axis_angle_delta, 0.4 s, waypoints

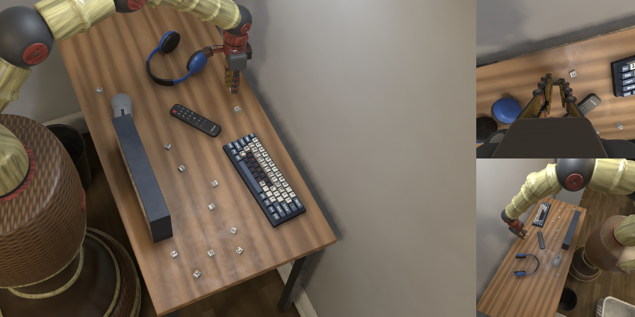R 650 369 69, 1 0 -100, 10 -100 0, 15. Base. Camera 456 -691 1401, 11 51 -85, 99 -13 5

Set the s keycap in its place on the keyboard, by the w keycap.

position: 1.2 -12.3 0.1; rotation: -0.01 0.01 -1.00 39.2; gripper: 1.4
base: 0.0 0.0 0.0
